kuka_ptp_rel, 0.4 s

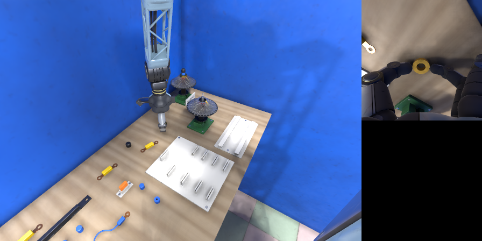R joints -8 84 -11 72 23 26 11, 793 19 4, 0 -1 -100, 90 -43 0, 39, tips 0 -33 158, 30 122 159, 0 29 160, -30 125 157. Torso joints 855. Camera 184 282 597, 64 -39 -66, -53 -85 -1

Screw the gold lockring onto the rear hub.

GRIP(17.7)
SET_thumb({thumb_x 0.0, thumb_y -1.4, thumb_z 0.2})
SET_index({index_x 0.0, index_y -1.3, index_z 1.2})
SET_middle({middle_x 0.0, middle_y -2.7, middle_z -1.2})
SET_ring({ring_x 0.0, ring_y -2.3, ring_z 2.2})
